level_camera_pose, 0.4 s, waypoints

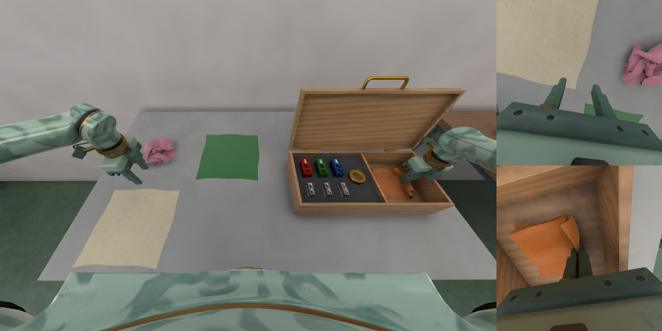R 609 556 328, 0 100 0, 100 0 1, 3. L -356 461 296, 1 100 0, 0 0 100, 48. Base. Head 0 54. Camera 593, 0 81 58, 100 0 0
R652639332500600500600500501003 L411615324501600500500500600048 B500500500 E500500

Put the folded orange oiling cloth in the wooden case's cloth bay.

R654640332500600500600500501005 E499500
